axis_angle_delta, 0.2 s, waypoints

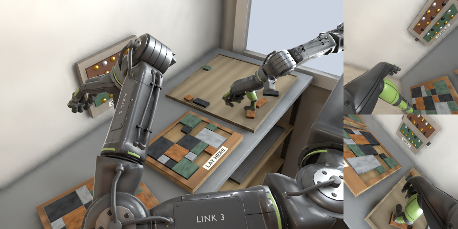R 383 -212 49, 4 2 -100, 97 25 4, 21, tips 17 21 106, 17 72 108, 7 44 74, -10 40 66, -21 40 59. L 513 259 275, 14 30 -94, -99 0 -15, 96, tips 15 12 123, 21 -106 124, 4 -106 125, -13 -107 122, -28 -104 102. Base. Camera 45 570 701, 50 -60 -63, -80 -60 -5

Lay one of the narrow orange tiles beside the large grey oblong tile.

right position: -1.8 -3.2 -0.9; rotation: 0.01 0.01 1.00 3.0; gripper: 2.1; index: 0.0 0.0 0.0; middle: 0.0 0.0 0.0; little: 0.0 0.0 0.0
left position: 0.0 0.0 0.0
base: 0.0 0.0 0.0
